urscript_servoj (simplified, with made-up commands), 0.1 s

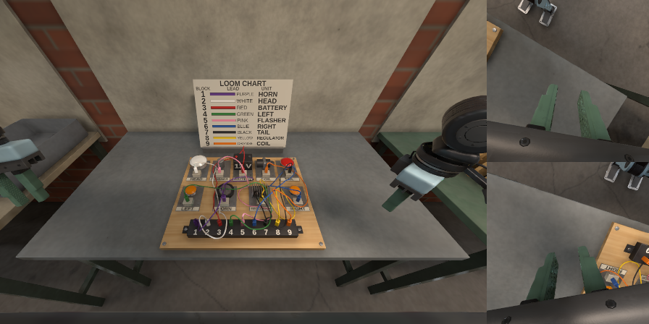R joints 132 74 -102 123 98 -94 18, 392 -359 202, -4 -2 -100, -50 87 1, 28. L joints 137 79 -105 100 107 -109 41, 385 473 233, -27 -9 -96, -30 95 -1, 28. Torso joints 429. Base. Head 0 45. Camera 183 0 542, 71 0 -70, 0 -100 0
right: servoj([2.3105, 1.2937, -1.7791, 2.1381, 1.7137, -1.6439, 0.3131])
right: rq_move(190)
left: servoj([2.3984, 1.3735, -1.8359, 1.7410, 1.8686, -1.9106, 0.7172])
left: rq_move(190)
set_torso([0.429])
set_base([0.000, 0.000, 0.0000])
set_head([0.0001, 0.7783])

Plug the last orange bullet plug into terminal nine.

right: servoj([2.3233, 1.3209, -1.7681, 2.0561, 1.7455, -1.7428, 0.4478])
set_base([0.000, 0.000, 0.0001])
